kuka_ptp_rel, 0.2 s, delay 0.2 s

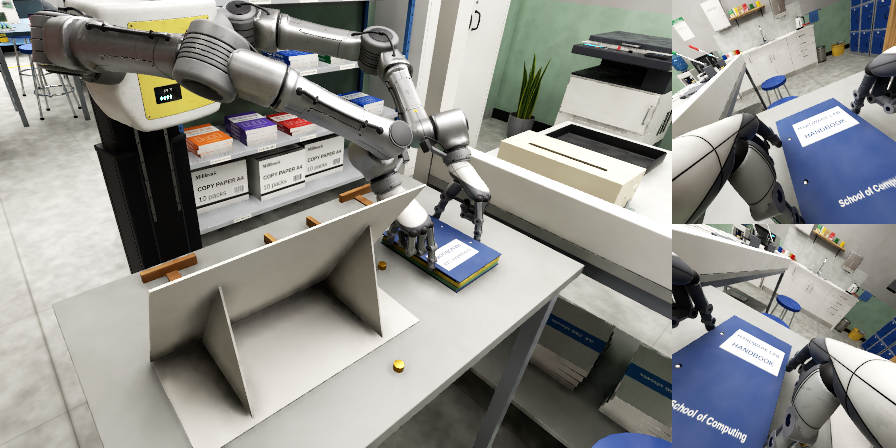R joints 97 15 -112 51 -101 47 -89, 780 52 34, 5 12 -99, 96 -29 2, 70, tips 9 -9 132, 17 106 136, 7 47 81, -11 43 72. L joints 74 49 -88 77 73 -30 49, 815 207 34, -4 -25 -97, -98 18 -1, 70, tips 9 10 132, 16 -107 136, 6 -47 81, -11 -43 71. Torso joints 722. Base. Camera 1054 -636 565, -48 69 -55, 81 59 4

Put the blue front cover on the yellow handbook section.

R: PTP_REL {A1 -0.19, A2 -0.19, A3 -0.07, A4 -0.16, A5 -0.13, A6 -0.10, A7 0.14}
R: GRIP(65.7)
L: PTP_REL {A1 -0.16, A2 -0.11, A3 0.00, A4 -0.10, A5 -0.18, A6 0.11, A7 0.08}
L: GRIP(55.3)
